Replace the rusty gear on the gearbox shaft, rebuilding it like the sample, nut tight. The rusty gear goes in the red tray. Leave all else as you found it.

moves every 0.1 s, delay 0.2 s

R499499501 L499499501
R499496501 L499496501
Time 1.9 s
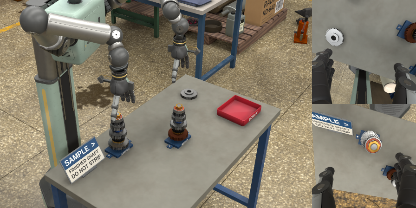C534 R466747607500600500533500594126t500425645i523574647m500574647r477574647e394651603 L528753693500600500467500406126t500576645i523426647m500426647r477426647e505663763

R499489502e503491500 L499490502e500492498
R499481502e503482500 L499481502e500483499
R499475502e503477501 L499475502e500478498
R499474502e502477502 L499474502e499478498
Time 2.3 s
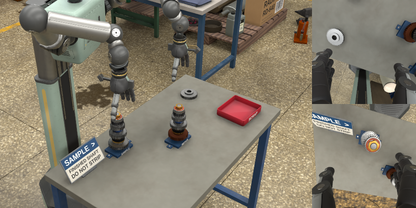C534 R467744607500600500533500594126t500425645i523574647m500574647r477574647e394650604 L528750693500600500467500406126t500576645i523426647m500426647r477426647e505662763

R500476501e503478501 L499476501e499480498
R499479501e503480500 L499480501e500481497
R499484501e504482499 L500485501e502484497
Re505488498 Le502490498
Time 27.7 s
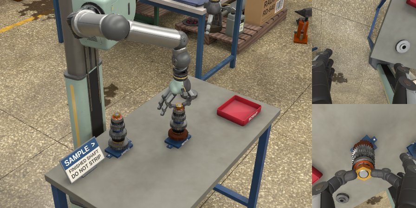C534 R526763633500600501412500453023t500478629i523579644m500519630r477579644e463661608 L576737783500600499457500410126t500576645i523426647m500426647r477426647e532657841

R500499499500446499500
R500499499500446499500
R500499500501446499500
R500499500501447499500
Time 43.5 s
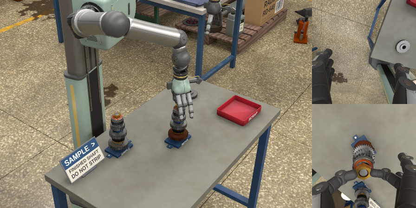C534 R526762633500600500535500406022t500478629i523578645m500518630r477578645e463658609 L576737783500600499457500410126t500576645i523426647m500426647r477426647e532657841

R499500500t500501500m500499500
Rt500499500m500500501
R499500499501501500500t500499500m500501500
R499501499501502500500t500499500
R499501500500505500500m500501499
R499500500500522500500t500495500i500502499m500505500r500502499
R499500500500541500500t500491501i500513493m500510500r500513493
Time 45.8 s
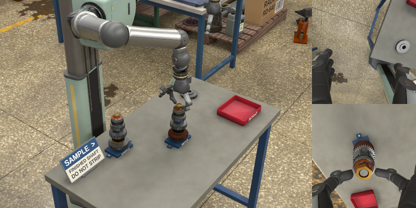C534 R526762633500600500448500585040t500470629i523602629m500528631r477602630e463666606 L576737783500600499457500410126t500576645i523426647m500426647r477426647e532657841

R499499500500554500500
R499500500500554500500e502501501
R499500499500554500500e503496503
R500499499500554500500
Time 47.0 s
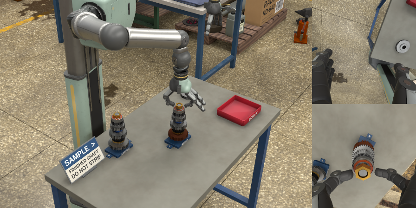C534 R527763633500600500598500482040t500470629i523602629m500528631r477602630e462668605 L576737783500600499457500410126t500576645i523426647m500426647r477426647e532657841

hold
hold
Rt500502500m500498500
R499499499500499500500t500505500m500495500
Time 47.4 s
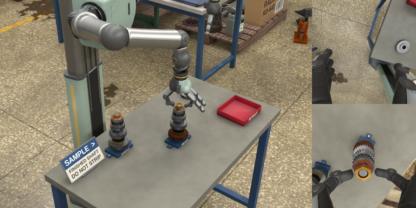C534 R527763633500600500598500481040t500470629i523602629m500528631r477602630e462668605 L576737783500600499457500410126t500576645i523426647m500426647r477426647e532657841

Rt500509500m500491500
R499499500500499500500t500511500m500489500
Rt500501499i500499501m500497499
R499499500500495500500t500504497i500496504m500492495r500496503e502496502
R499499500500478499500t500509494i500494505m500484490r500494505e502494503
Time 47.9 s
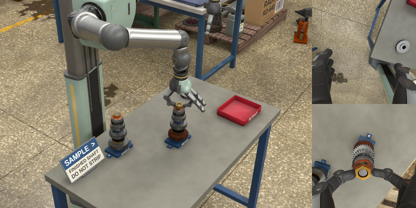C534 R527763633500600500598500482025t500477629i523602629m500520631r477602630e462668605 L576737783500600499457500410126t500576645i523426647m500426647r477426647e532657841

R499499501500460499500t500513492i500494505m500479487r500494505
R499498501500450500500t500512493i500494505m500481489r500494505
R499498501500448500500t500515493i500494505m500478488r500494505e504490505
R499498500500446500500i500493505r500493505
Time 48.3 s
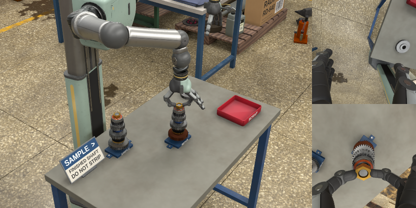C534 R527763633500600500597500523023t500478628i523597634m500519629r477597634e463666606 L576737783500600499457500410126t500576645i523426647m500426647r477426647e532657841

R498498500500447500500t500516492m500477487r500493504
R498498500500447500500r500495503e502491504
R498499500500446499500i500496503r500494503
R498499500500446499500i500495503r500493504
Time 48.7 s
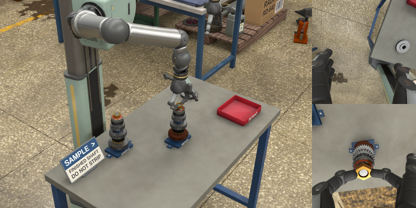C534 R527763633500600500559500581023t500478628i523590639m500519630r477590639e463663607 L576737783500600499457500410126t500576645i523426647m500426647r477426647e532657841

R498498500500446500500
R498498500500447500500t500515492i500499500r500494503e503499502
R498498500500446500500i500499500
R498498499500446499500i500498501e501503500
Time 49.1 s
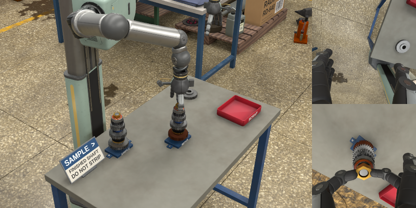C534 R527762633500600500473500596023t500479629i523585642m500519630r477582643e463659608 L576737783500600499457500410126t500576645i523426647m500426647r477426647e532657841

R498498499500446499500i500496502r500498501
R498498499500446499500e501502500
R498498499500447499500
R498498499500447499500i500497501
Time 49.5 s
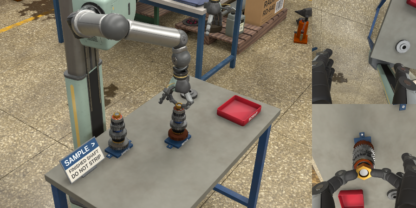C534 R526762633500600501416500555023t500479629i523583643m500519630r477579645e463659608 L576737783500600499457500410126t500576645i523426647m500426647r477426647e532657841

R498498499500446499500e502501501
R499498498500446499500
R499498498500447499500i500498501e502498502
R499498498500447499500e501503499
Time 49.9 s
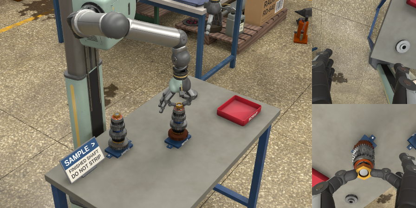C534 R526762633500600500402500478022t500479629i523579644m500519630r477578645e463659608 L576737783500600499457500410126t500576645i523426647m500426647r477426647e532657841

R499498498500446499500
R500498498500446499500e501500501
R500498499500446499500e502504500
R500497499500446500500
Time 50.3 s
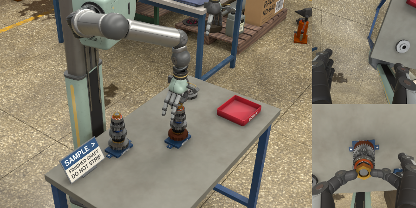C534 R526762633500600500447500415022t500479629i523578645m500519630r477578645e463659608 L576737783500600499457500410126t500576645i523426647m500426647r477426647e532657841

R500498499500449500500
R500498499500468499500
R500498499501489499500
Rt500514492m500478487
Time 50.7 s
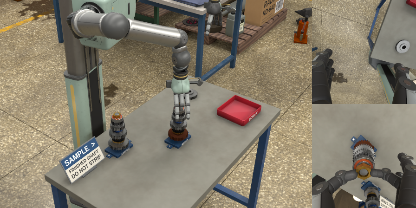C534 R526762633500600500524500403022t500479629i523578645m500519630r477578645e463659609 L576737783500600499457500410126t500576645i523426647m500426647r477426647e532657841

hold
Rt500511494m500483491
R499499499500501500500t500504498m500494497
R499500499t500499500m500500501
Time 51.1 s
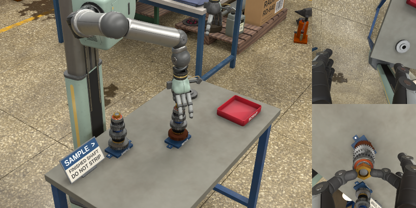C534 R526762633500600500533500406023t500478629i523578645m500519630r477578645e463658609 L576737783500600499457500410126t500576645i523426647m500426647r477426647e532657841

R500500500500502500500m500501500
Rm500501500
R499501500t500500499m500501500
R499500500500504500500t500497500m500503500
R499500500500522500500t500493500i500508496m500508500r500508496
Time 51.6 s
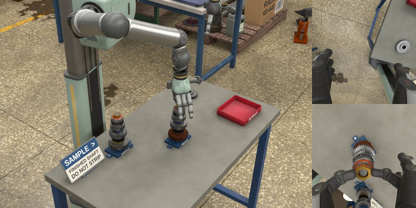C534 R527762633500600500532500405026t500476629i523578645m500520631r477578645e463658609 L576737783500600499457500410126t500576645i523426647m500426647r477426647e532657841

R498500500500541500500t500491500i500514492m500508499r500514492
R497500499500551501500t500495500i500514492m500506500r500519488
R498499500500552501500t500498500i500513491m500502500r500516489e501507498
R499499500500553500500t500501500i500512492r500512491
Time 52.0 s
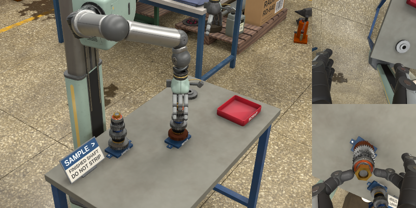C534 R526763632500600500481500402040t500469629i523589639m500528630r477590639e463662607 L576737783500600499457500410126t500576645i523426647m500426647r477426647e532657841

R498499501500553500500i500510493
R498499500500554500500i500507495r500504497
R499499500500554500500e501508498
R499500500500553500500i500501499
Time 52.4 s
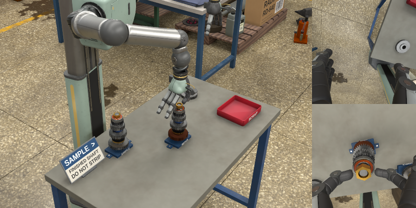C534 R526762633500600500422500437040t500470629i523601631m500528631r477601631e462664606 L576737783500600499457500410126t500576645i523426647m500426647r477426647e532657841

R499500501500553500500e503498502
R498500501500554501500
R499498501500554501500e503502501
R499500500500554500500e502498502
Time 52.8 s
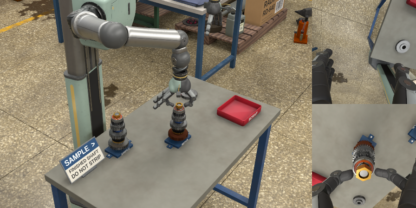C534 R526762633500600500401500513040t500470629i523602630m500528631r477603629e462666605 L576737783500600499457500410126t500576645i523426647m500426647r477426647e532657841

R499499500500553500500
R499499500500554500500e502504500
R499499500500553500500e503499502
R499499500500554500500e503496503
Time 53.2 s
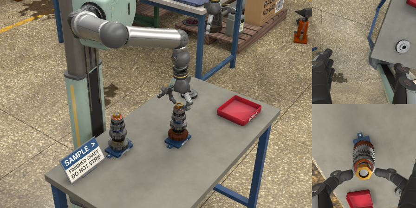C534 R526762633500600500440500580040t500470629i523602629m500528631r477602629e462666606 L576737783500600499457500410126t500576645i523426647m500426647r477426647e532657841

R499499500500554500500
R499500500500554501500e503505500
R499500499501553501500e503498502
R499499499500553500500
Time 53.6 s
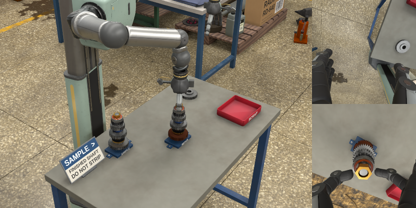C534 R526762633500600500527500596040t500470629i523602629m500528631r477602629e462667606 L576737783500600499457500410126t500576645i523426647m500426647r477426647e532657841

R499499500500554500500e501502500
R498500500500554500500e502497502
R499499499500553500500
R499499500500554500500e502505500
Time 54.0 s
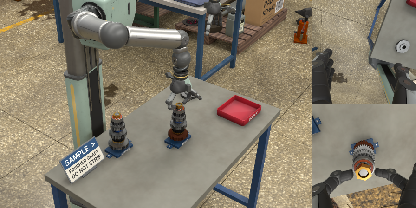C534 R527763633500600500583500556040t500470629i523602629m500528631r477602629e462667606 L576737783500600499457500410126t500576645i523426647m500426647r477426647e532657841

R499500500500550500500e502498502
R499499500500532500500
hold
hold
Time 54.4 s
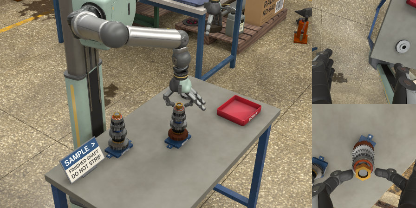C534 R527762633500600500599500483040t500470629i523602629m500528631r477602629e463666606 L576737783500600499457500410126t500576645i523426647m500426647r477426647e532657841

hold
Rt500504500m500496500
Rt500507500m500493500
R499499500500499500500t500510500m500490500
Rt500501499m500498499
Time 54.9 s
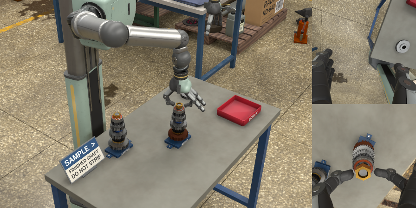C534 R527762633500600500598500482035t500473629i523602629m500525631r477602629e462666606 L576737783500600499457500410126t500576645i523426647m500426647r477426647e532657841

R499499500500499500500t500504498i500497502m500492496r500498502
R499499499500495500500t500509495i500495505m500485491r500495504
R499500500500478500500t500514492i500494505m500479487r500493506e503495503
R499499500500460499500t500513493i500494505m500481489r500493505
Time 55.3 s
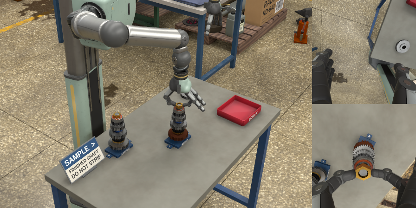C534 R527762633500600500599500484025t500476629i523601631m500519629r477602630e463666606 L576737783500600499457500410126t500576645i523426647m500426647r477426647e532657841

R498499500500449499500t500515493i500494505m500479489r500494505e502490504
R498498500500447500500i500493505r500493505
R498499500500446500500i500493505m500478488r500493504
R499499500500447500500r500495504e503491505
